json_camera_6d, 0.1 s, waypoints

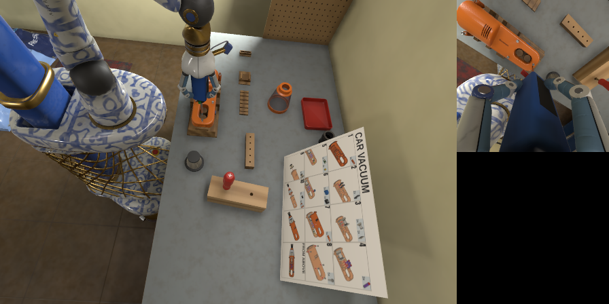R -86 -185 702, -8 44 90, 6 90 -43, 41, tips 0 -28 145, 25 15 146, -25 15 146. Base. Camera 1582, 8 -44 -90
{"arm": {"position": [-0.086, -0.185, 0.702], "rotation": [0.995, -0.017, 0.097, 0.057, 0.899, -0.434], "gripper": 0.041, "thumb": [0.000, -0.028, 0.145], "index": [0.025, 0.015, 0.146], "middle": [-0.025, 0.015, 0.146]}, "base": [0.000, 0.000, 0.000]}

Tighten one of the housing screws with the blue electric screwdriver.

{"arm": {"position": [-0.085, -0.185, 0.700], "rotation": [0.995, -0.017, 0.097, 0.057, 0.899, -0.434], "gripper": 0.027, "thumb": [0.000, 0.005, 0.127], "index": [-0.018, -0.006, 0.114], "middle": [0.017, -0.010, 0.113]}, "base": [0.000, 0.000, 0.000]}
